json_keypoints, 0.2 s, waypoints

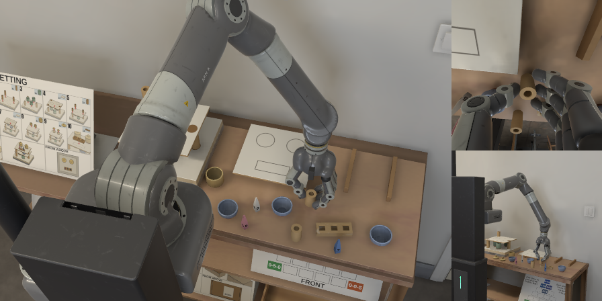R 451 -269 61, -14 0 -99, 0 -100 0, 24, tips 0 -23 175, 30 18 177, 0 24 178, -30 19 177. Camera -404 -336 1302, 60 21 -77, 25 -97 -7
{"arm": {"points": [468.2, -268.8, 179.6, 451.2, -246.8, 60.8, 451.4, -290.8, 60.8], "thumb": [0.0, -23.0, 175.2], "index": [30.3, 17.6, 176.9], "middle": [0.0, 24.3, 178.4], "ring": [-30.3, 19.3, 177.3]}}

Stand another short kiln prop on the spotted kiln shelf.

{"arm": {"points": [468.7, -267.9, 188.5, 451.7, -253.4, 69.7, 451.8, -282.4, 69.7], "thumb": [0.0, -14.0, 172.2], "index": [30.3, 14.4, 176.4], "middle": [0.0, 13.3, 175.4], "ring": [-30.3, 15.3, 176.3]}}
